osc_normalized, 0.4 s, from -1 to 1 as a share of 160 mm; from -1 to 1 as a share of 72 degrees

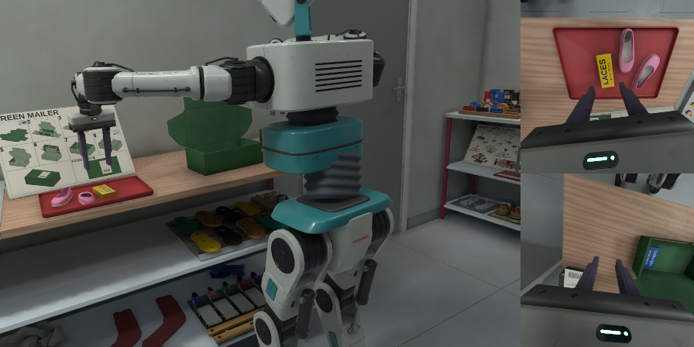R 516 -236 1032, 5 0 -100, 1 100 0, 40. L 524 493 955, 14 1 -99, -7 100 0, 59. Base. Camera -816 770 1253, 80 -54 -28, -57 -82 -6

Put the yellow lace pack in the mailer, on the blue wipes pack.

[0.000, 0.000, 0.000, 0.000, 0.000, 0.000, 0.38, 0.035, 0.003, -0.306, 0.000, 0.001, -0.006, 0.08, 0.000, 0.000, 0.000]
